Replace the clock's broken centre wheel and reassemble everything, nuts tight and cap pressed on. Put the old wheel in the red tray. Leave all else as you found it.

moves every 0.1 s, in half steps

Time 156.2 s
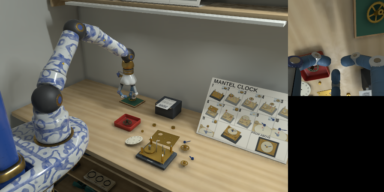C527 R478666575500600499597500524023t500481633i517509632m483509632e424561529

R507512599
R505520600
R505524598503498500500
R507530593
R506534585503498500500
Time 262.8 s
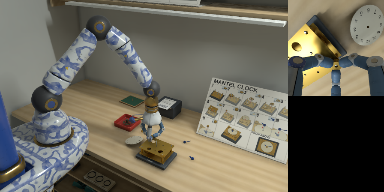C527 R509676491500600500532500595013t500486631i513507632m487507631e457551496

R500498500501616499500
R500498500500618500500e488516544
R501498501500616500500
R501498501500616500500
R500498500501618499500t500509494i486492489m513493490
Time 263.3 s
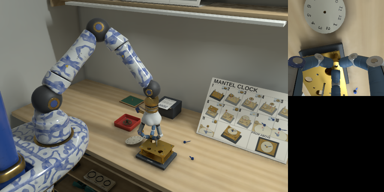C527 R509676491500600500597500526013t500486631i513507631m487507631e454555506

R500498500500616500500e488522541
R500498500500616500500
R500498500499616499500
R500498500499616499500i487493490m512493491
R500498500500616500500t500508494e489528537
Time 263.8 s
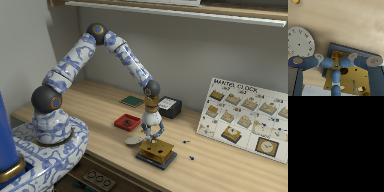C527 R509676491500600500567500426013t500486631i513507632m487507631e451562516

R500498500501616499500
R500498500500614497500
R500498500499618499500
R500498500500616500500e492534531
R500498500500616500500
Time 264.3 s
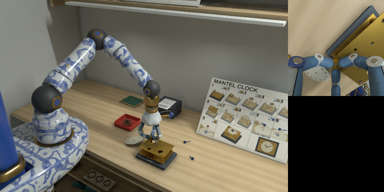C527 R509676491500600500455500411013t500486631i513507632m487507631e449570524

R500498500500616500500
R500498500500618500500
R500498500499616499500e492530523
R500498500499610499500
R500498500500568500500
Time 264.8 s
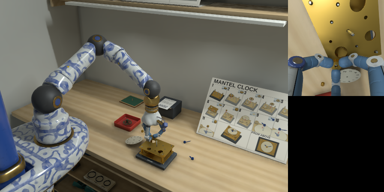C527 R509676491500600500400500496013t500486631i513507632m487507631e447577530

R500498500500524500500
Rt500506496i489494492m509495493
Rt500505497i492496494m507496495
Rt500503498i494497496m505497496
R500498500500498500500t500501499i498499499m502499499
R500498500500496500500t500499500i501500500m499500500
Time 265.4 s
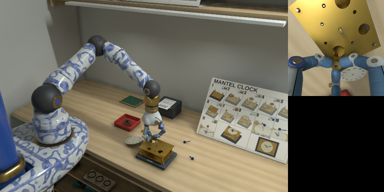C527 R509676491500600500400500507014t500485631i514507632m487507631e447578530

R500498500500492500500t500499500i501500500m499501500
R500498500500480500500t500498500i501501500m498501500
R499500499500442500500t500498499i501501499e501488493
R499500499500406500500t500497500i502501499m498501500
R500498500499388501500t500498500e505476483
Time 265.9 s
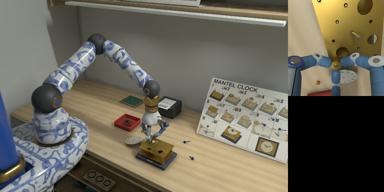C527 R509676491500600500406500466020t500482631i516509632m485509632e448575528

R500500500499384501500
R500500500500384500500t500499501i501501501m499501501e507474479
R500498500501384501500t500499501m499501501
R500498500500384500500t500499501
R500500500500384500500m499501500
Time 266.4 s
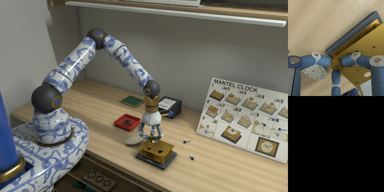C527 R509676491500600500476500403023t500480632i517510632m483510632e450567522

R499500499499384501500e507474473
R500498500499384501500
R500498500500382500500
R500500500501384501500e510476467
R500500500499384501500
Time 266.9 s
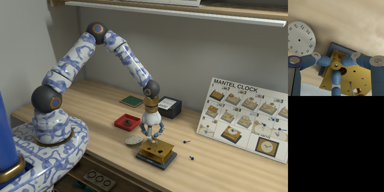C527 R509676491500600500582500443024t500480633i517510632m483510632e452560513

R501500501499384501500
R501498499500384500500
R501498499501384501500
R500498500499384501500e510482465
R500500500500384500500
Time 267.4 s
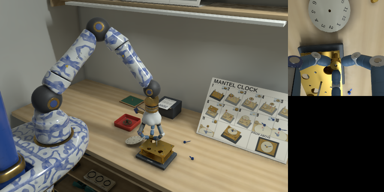C527 R509676491500600500593500537024t500480633i517510632m483510632e455553503

R500500500500384500500
R500500500499384501500e508488466
R500498500499382501500
R500498500500384500500
R500500500500386500500e508492466
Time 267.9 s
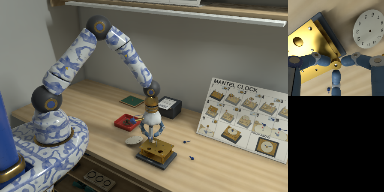C527 R509676491500600500498500600024t500480633i517510632m483510632e458550492

R500500500499384501500
R500500500499384501500
R501498499500392500500
R500498500500434500500
R499500501500476500500
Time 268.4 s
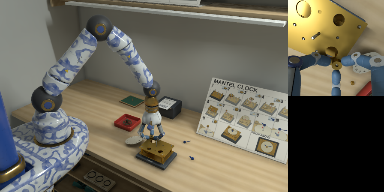C527 R509676491500600500418500557024t500480633i517510632m483510632e460548484

hold
hold
hold
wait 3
R500502500
hold
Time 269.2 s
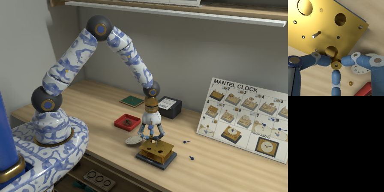C527 R509676491500600500417500556024t500480633i517510632m483510632e460548484

hold
hold
Rt500505500i496498500m504497500
R500498500500504500500
R500498500500510500500t500505500i496498500
R500500500500520500500t500500499i499499499m501499499
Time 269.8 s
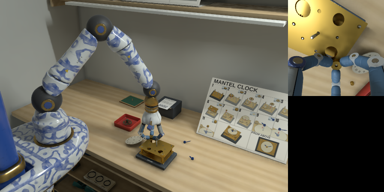C527 R509676491500600500421500561016t500484633i515508633m486508632e460548484

R500500500500556500500t500503497i494496495m505497496
R500500500500594500500t500506495i489494492m510495493e492504534
R500500500500614500500t500508495i487494491m511494492
R500498500501616499500t500509494i487494490m511493491
R500498500501616499500t500510494i485493489m513492490e489510540
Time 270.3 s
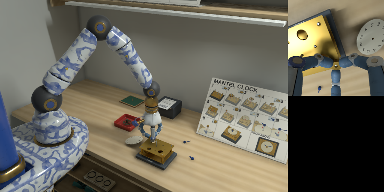C527 R509677491500600500500500600014t500485631i513507631m487507631e458550491

R500498500500618500500t500510493i485492488
R500498500500614500500m514492489
R500498500500614500500
R500498500500616500500i486492489
R500498500500618500500e488518544
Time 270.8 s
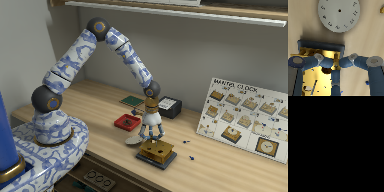C527 R509677491500600500589500546013t500485631i513507631m487507631e455553502

R500498500501616499500
R500498500500616497500t500509494m513493490
R500498500500618500500
R500498500500616500500e489526543
R500498500500616500500
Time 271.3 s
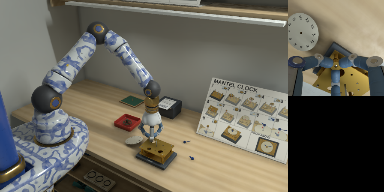C527 R509677491500600500588500452013t500485631i513507632m487507631e453559513

R500498500499616499500i487492490
R500498500499618499500
R500498500500618500500e489530534
R500498500501616499500i487493490m512493491
R500498500499616499500
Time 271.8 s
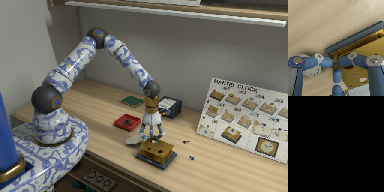C527 R509676491500600500498500400014t500485631i514505632m488509631e450567522

R500498500500618500500t500507495i487497491m509491492
R500498500500618500500t500507495i485497490m509489491e492532528
R500498500499616499500t500504497i489501493m504490494
R500500500499618499500
R499500501500616500500i487503493m504487493e495528520
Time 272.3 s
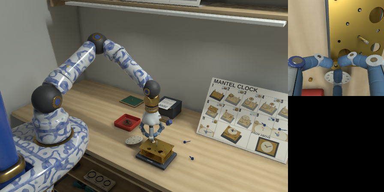C527 R509676491500600500406500466014t500485631i515504631m488510631e448575528

R499500501500610500500t500506496i486500492m507487492
R499502501500568500500t500509495i482499489m510487489
R500504500500526500500i482497488m511487489
R500504500
Ri482497488
Rt500507496i486498492m509492493
Rt500502499i495499498m503497498
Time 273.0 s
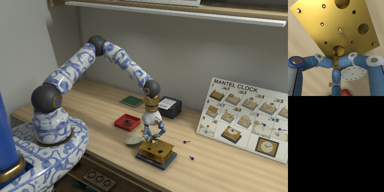C527 R509676491500600500400500507014t500486631i514505631m488508631e447578531

Rt500499500i501500500m499500500
Rt500498500i501501500m499501500
Rt500498500i502501500m498501500
Rt500497500i502502500m497501500
Rt500494501i506504501m494503501
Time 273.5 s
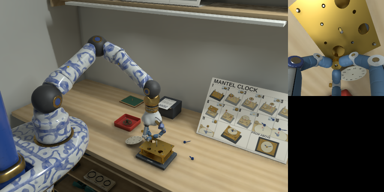C527 R509676491500600500400500508018t500483630i516506631m486509630e447578531

Rt500488502i510508501m489506501
Rt500485504i513510505m485508506
Rt500485508i515510511m484508511
Rt500482514i516510514m486507513
Rt500479512i519512512m484509510
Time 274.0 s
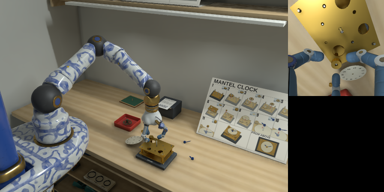C527 R509675491500600500400500507055t500462640i527515637m466519642e447578531

Rt500482506i524515510m486508505
Rt500490501i532520508
Rt500496500i536522506
Ri538523504
Ri537522501
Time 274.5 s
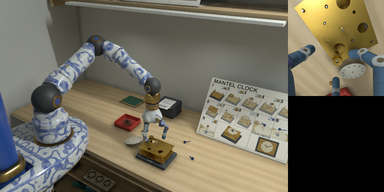C527 R509674491499600498400499507083t500445647i534519644m453527647e447578531

Ri536522499
R496522496i533520498
Ri527516497
R497514497i514508498
R496496496i506503500
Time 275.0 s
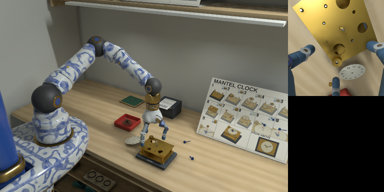C527 R509675491498600497400498507106t500445647i563537645m453527647e447579531

R496474496i503501501
R493446499506494494500i501500500e477464495
R485430507501480496500i492495501e458458500
R465444524493450496500i485491501
R444472537484420496500i486492501
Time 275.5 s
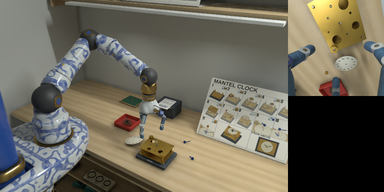C527 R505662493502600497401502489101t500445647i557533646m453527647e437570531

R434510544479408496500
R434540544476406499500i495497500
R441558540476414502500e428512522
R451564533479428504500i499499500e448520522
R465556522486452503500e470520516
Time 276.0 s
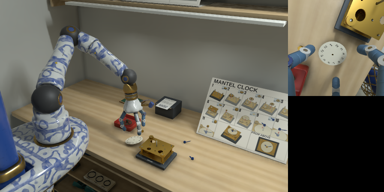C527 R489672503512598482440493421094t500445647i548527647m453527646e416569536

R482542513493474501500
R490524504
hold
hold
R501498499500500500500
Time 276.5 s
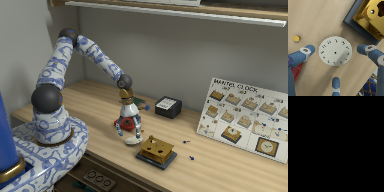C527 R486678505513597480449490414094t500445647i548527647m453527646e414571538

R503502500
R503512500
R503524497501498501500
R504528496
R504526496
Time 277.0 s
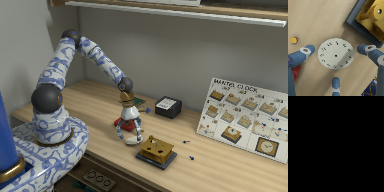C527 R487682504513597481450490414094t500445647i548527647m453527646e418573538

R501522496
R501520496
R503512497
hold
R500502500
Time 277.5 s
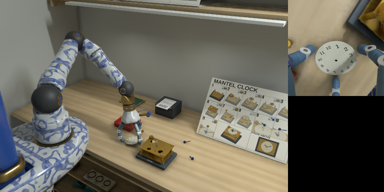C527 R488686503513597481450490414094t500445647i548527647m452528646e420574539

hold
Rt500502500i498499500m503498501
Rt500507500i493496500m508496501
Rt500511500i490494499m511494498
Rt500510498i490494496
Rt500501499i501501500m507495495
Rt500504499i494497500m503498501
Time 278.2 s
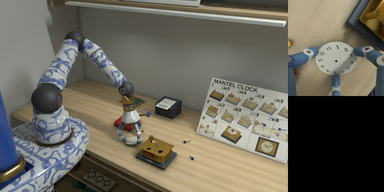C527 R488686503513597481450490414078t500452646i542524645m461523644e420574539

Rt500506500i492495501m504497502
Rt500510499i487492499m507496502
Ri489493499
R500502500t500506500i492495500m506497500
R500502500i492495499m507497499
R500502500
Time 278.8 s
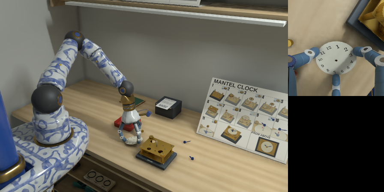C527 R488686503513597481450490414075t500455646i540523646m461522646e420574539

R500500500
hold
Rt500506499i494497500m508494499
Rt500507499i493496499m509493498
R500502500t500508499i491495499m510492498
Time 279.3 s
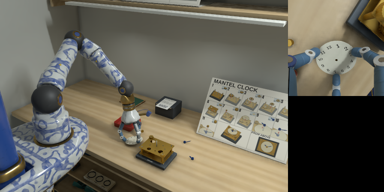C527 R488686503513597481450490414072t500456646i538521646m462523646e420574538

Rt500508499i489494498m511492498
R500502500t500508499i488494498m513492498
Rt500506499i487494497m514493497
R500502500t500507499i486493497m515492497
R500500500m515492496
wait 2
R500494500
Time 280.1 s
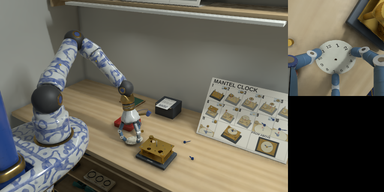C527 R487685503513597481450490414068t500459646i537520646m462520646e420574538

R500488500
R500486500
R501482499
R504470496
R510458490501496501500
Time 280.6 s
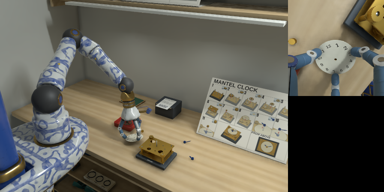C527 R488682503513597481450490414068t500459646i537520646m462520646e418571537

R524448473504486507500
R541442456506476511500e548458463
R553444443507472513500e565460454
R557450439509468511500e576462446
R557458436509468511500
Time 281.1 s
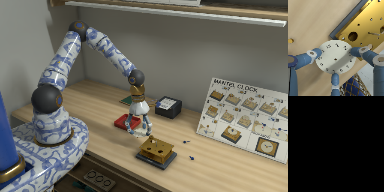C527 R499666492507599489471492405068t500459646i537520646m462520646e432560526

R557466436509468511500
R557474439510470510500
R555482441510472507500
R541496456507478504500
R527508473506484503500
